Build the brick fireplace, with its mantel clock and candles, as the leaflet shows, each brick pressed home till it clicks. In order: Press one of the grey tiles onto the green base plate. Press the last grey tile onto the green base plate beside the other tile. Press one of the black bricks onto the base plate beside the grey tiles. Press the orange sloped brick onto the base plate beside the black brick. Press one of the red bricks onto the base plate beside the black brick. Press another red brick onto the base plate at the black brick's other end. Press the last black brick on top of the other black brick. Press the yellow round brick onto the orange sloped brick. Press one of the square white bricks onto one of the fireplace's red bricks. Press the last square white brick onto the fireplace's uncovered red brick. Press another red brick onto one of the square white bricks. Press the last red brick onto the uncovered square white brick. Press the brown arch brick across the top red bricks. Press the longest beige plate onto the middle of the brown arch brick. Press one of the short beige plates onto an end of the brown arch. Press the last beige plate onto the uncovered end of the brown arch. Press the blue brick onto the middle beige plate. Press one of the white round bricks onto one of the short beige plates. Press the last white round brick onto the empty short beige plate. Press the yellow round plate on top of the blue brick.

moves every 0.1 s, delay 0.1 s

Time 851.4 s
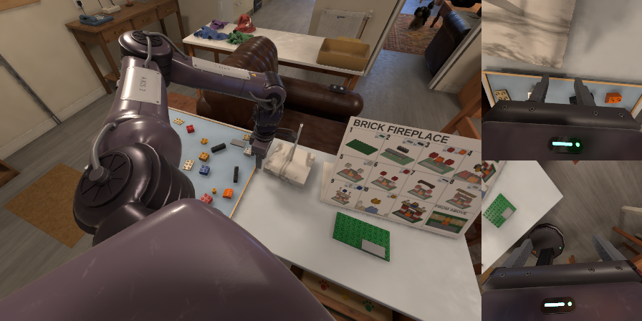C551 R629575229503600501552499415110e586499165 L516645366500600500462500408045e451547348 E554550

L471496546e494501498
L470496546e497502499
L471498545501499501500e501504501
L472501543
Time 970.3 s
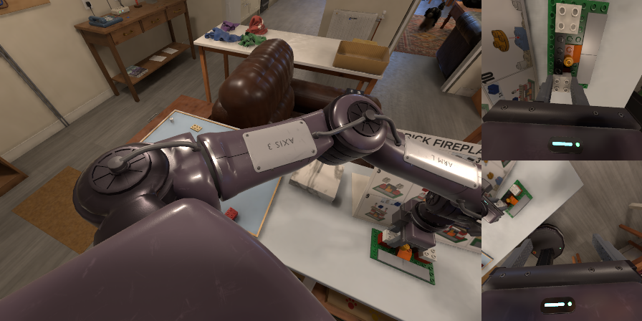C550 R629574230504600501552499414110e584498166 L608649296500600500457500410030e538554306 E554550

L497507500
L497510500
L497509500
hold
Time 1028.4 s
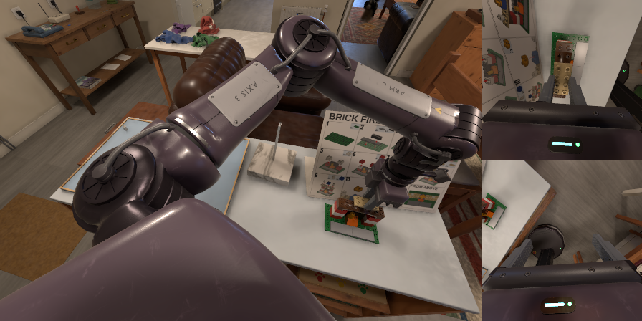C550 R629574229504600501552499414110e585499165 L590631316500600500475500403024e520536329 E554550

hold
L497500501
hold
hold
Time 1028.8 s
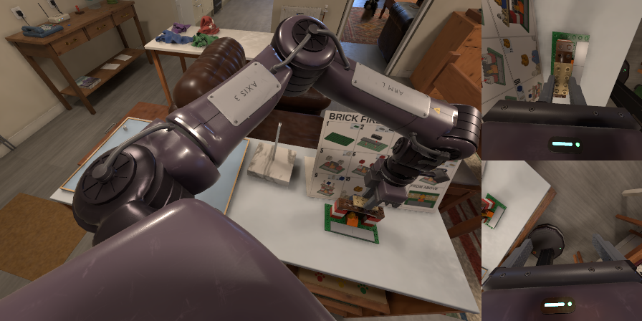C550 R629574229504600501552499414110e585499165 L589631316500600500475500403024e520536329 E554550

L499504500
L498507500
L498508500
L498506500
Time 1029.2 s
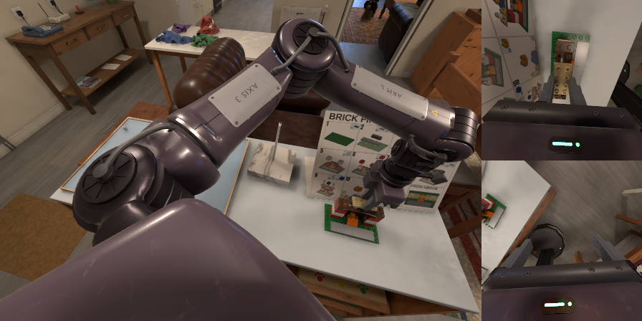C550 R629574229504600501552499414110e585499165 L589633316500600500475500403024e520537329 E554550

L498504500
L499503500
L499503500
L499503500
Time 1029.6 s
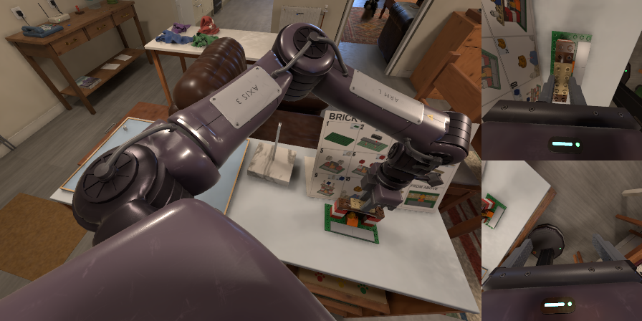C550 R629574229504600501552499414110e585499165 L589636316500600500475500403024e521539329 E554550

L498505500
L498509500
L498512500
L498515500
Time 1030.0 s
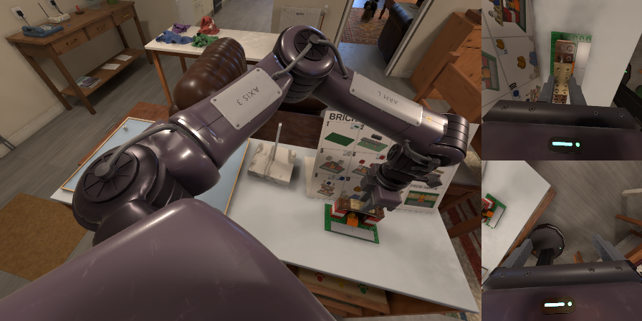C550 R629574230504600501552499414110e585499165 L590637316501600500475501403024e521540329 E554550

hold
hold
L498506500
R500500501 L498501500500500501510
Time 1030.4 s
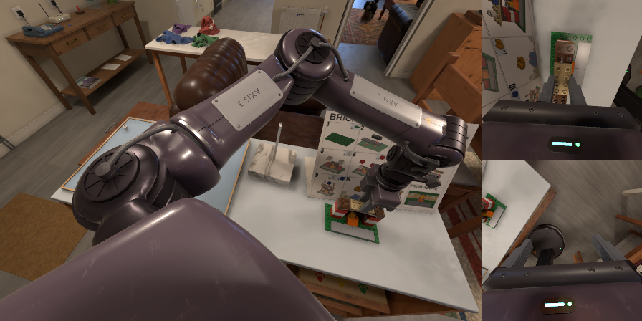C550 R630574230504600501552499414110e586499166 L590637317501600500475501403024e522540329 E554550

L498500500500500501507
hold
hold
hold
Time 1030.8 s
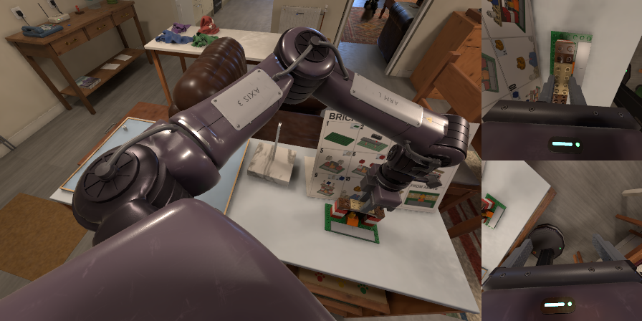C550 R629575229504600501552499414110e585499165 L589637316500600500475500403028e521540329 E554550

hold
hold
hold
L491491502500502500514
L481482505500505500500
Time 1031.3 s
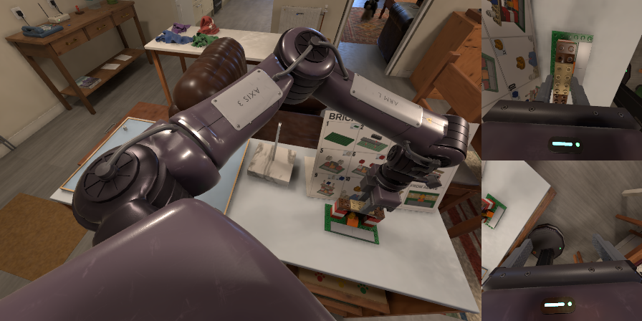C550 R629574229504600501552499414110e585499165 L589637316500600500475500403031e521540329 E554550

L467484509500509499500e473484519
L453493512499511500500e464487524
L447500513499512500500e460493524
L447503513500512500500
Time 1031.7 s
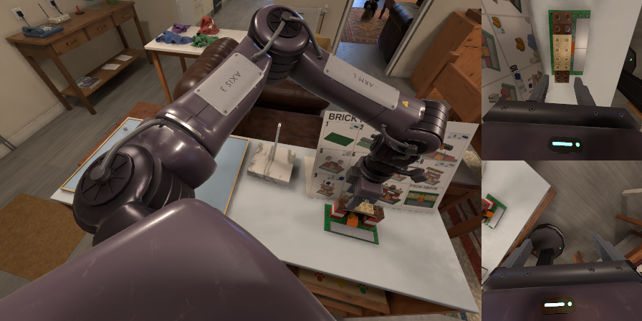C550 R629575229504600501552499414110e585499165 L576632319500600500463500407045e509534337 E554550

L447504513500512500500
L448505512500513501500
L448505512500513501500
L447505513500512500500e452501510
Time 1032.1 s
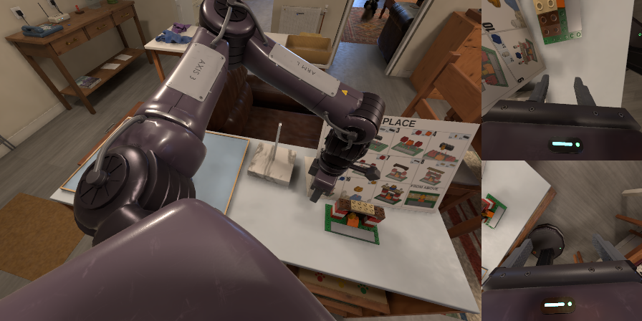C551 R629574229504600501552499414110e585499165 L553634325500600500446500416045e489533345 E554550

L447505513500512500500e451504507
L448505513500512500500e447516505
L448506513500512501500e446520501
L448507512500512501500e443521496
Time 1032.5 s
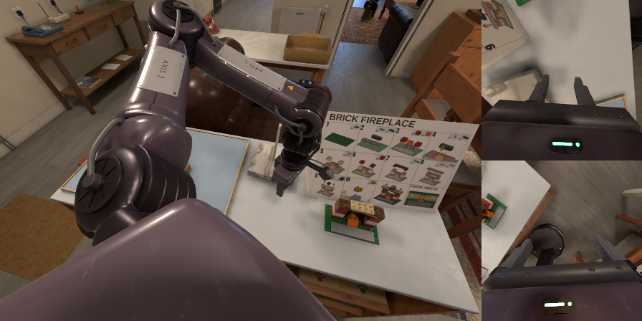C550 R629575229504600501552499414110e585499165 L531636331501600500431500427045e465537349 E554550

L449506512500512500500e442527489
L448505512500512500500e440531482
L448505511500513500500
L448505511501513501500e448526470
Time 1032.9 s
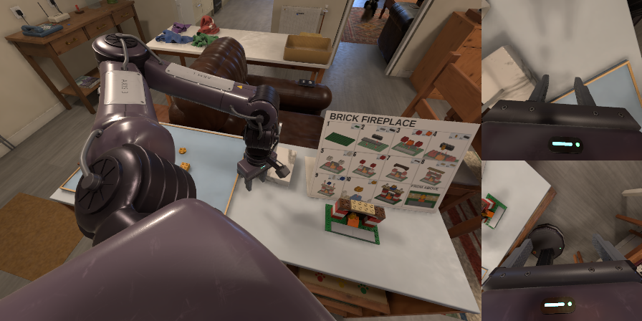C551 R629574229504600501552499414110e585499165 L508639336501600499419500441045e438549343 E554550

Re502499503 L449505512501512501500e454515466
L449505513500512500500e458504463
L446505513500512501500e463493463
L448503513501512500500e469485464
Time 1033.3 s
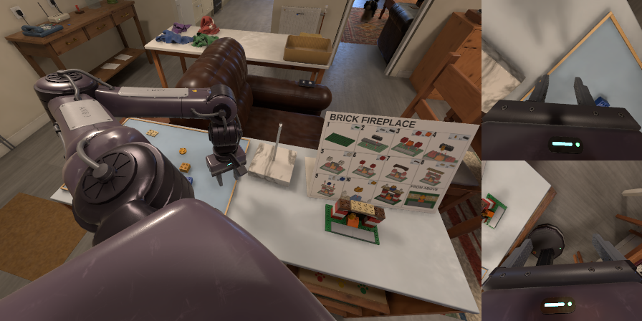C551 R629575230504600501552499414110e586499165 L485642341501600499409500458045e416557327 E554550

L448503512501513500500e476478465
L449503512501513500500e483473470
L448502512500512500500e487473473
L449502512500512500500
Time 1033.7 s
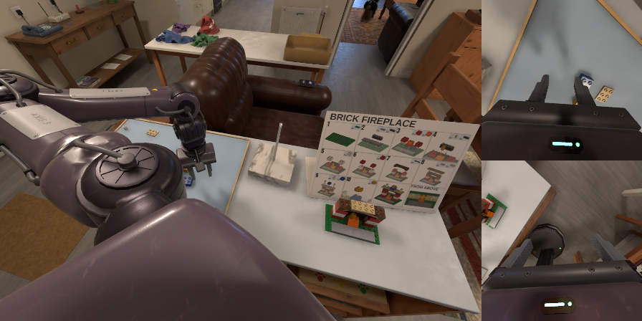C550 R630574230504600501552499414110e586499166 L463643347500600500403500476045e404547311 E554550

L450503512501512500500
L451505511501512500500
L458507509500511500500
L469509507500508500500e499499496
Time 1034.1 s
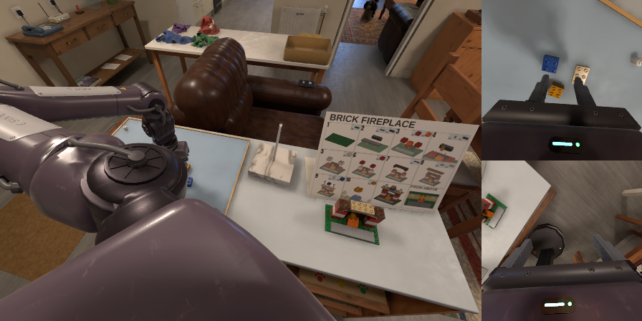C550 R630575230504600501552499414110e586499166 L440646353500600500400500494045e400541301 E554550

L482509504501505501500
L493508501
L498504499500501500500
hold
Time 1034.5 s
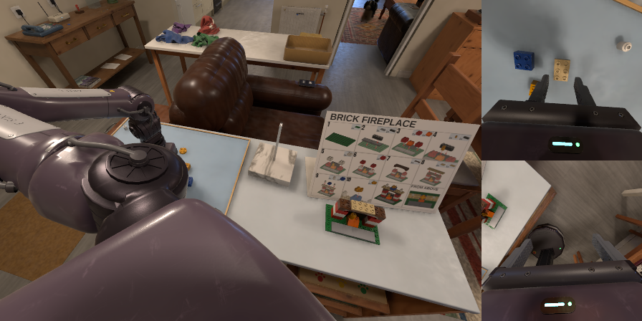C551 R630574230504600501552499414110e586499166 L431649355500600500400500503045e401540300 E554550

hold
hold
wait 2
L502499498
hold
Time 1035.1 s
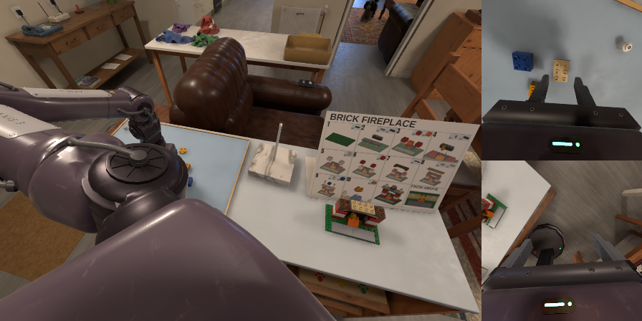C550 R630574230504600501552499414110e586499166 L431650355500600500400500503045e400540300 E554550

hold
hold
L500505498
L500511498
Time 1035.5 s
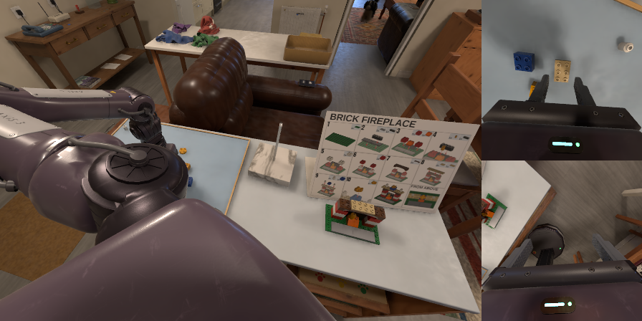C550 R630575230504600501552499414110e586499166 L432650355500600500400500503045e400540300 E554550

L500514499
L500514499
L500511499
L500506499
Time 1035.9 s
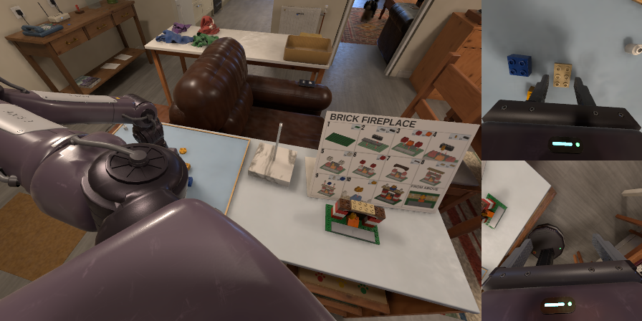C550 R630574230504600501552499414110e586499166 L432655355500600500400500503045e401541303 E554550

L500502498
hold
hold
L499499499500500500460
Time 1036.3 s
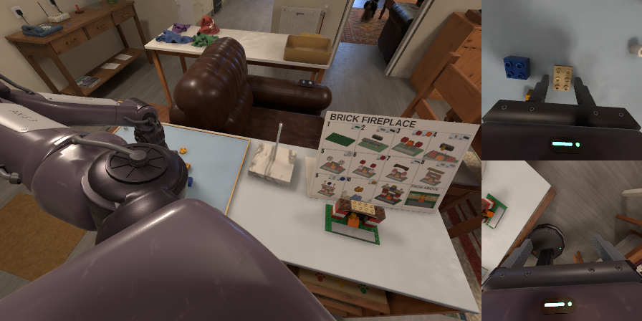C550 R630575230504600501552499414110e586499166 L432657354500600500400500503045e402542304 E554550

L499499499500500500460
L500499499500500500460
hold
L500499499500500500460
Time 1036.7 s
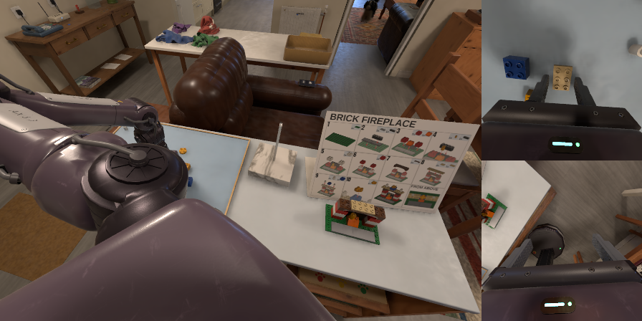C550 R630574230504600501552499414110e586499166 L432657354500600500400500503041e402542304 E554550

L500500499501500500469
hold
L500500498500500500500
hold
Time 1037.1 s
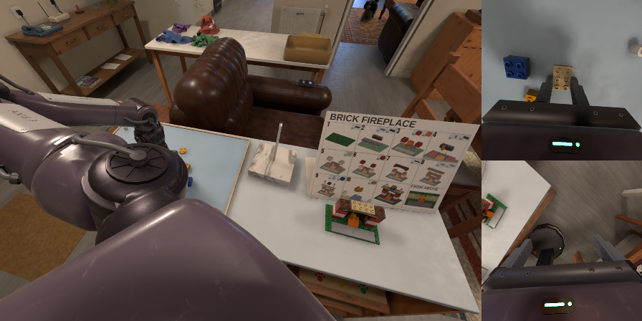C550 R630575230504600501552499414110e586499166 L432657355500600500400500503031e402542304 E554550

hold
hold
hold
L505488498500497500500e497501494
L514476496500494500500e496500491
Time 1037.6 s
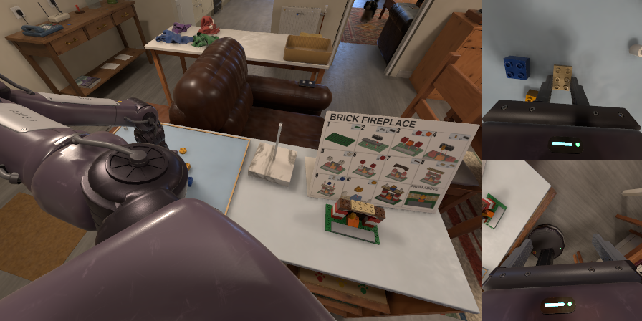C550 R630575230504600501552499414110e586499166 L432657354500600500400500503030e402542304 E554550

L529475491500492500500e499501498
L542480487500490500500e503504508
L549486487500489500500e506507516
L551491486500489500500e509510523
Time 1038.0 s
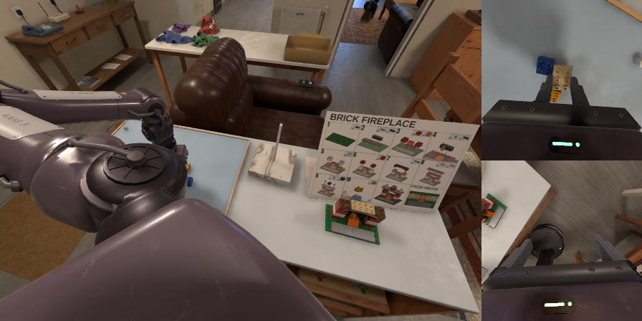C550 R630575230504600501552499414110e587499166 L444648352500600500400500491030e401543303 E554550

L552493486500489500500e512512528
L552493486500488500500
L551493485500488500500
L552493485500489500500
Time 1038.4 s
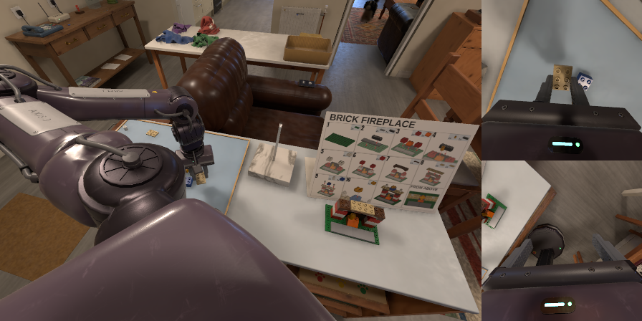C550 R630575230504600501552499414110e586499166 L467645346500600500404500474030e406547315 E554550

L552493485500489500500
L552493485499488500500
L552493486499488500500
L551494486500489500500
